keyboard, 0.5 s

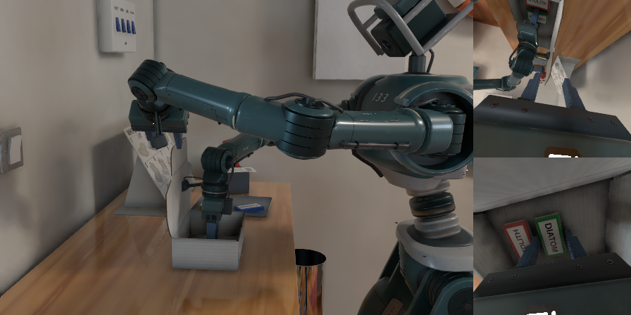R -57 455 1229, -5 100 0, 7 1 100, 50. L -150 183 1103, 4 66 75, -100 -2 7, 44. Base. Camera 480, 0 19 98, 100 -1 0

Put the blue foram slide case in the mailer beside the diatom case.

R> d20 r88 w33 e11 j1 z2
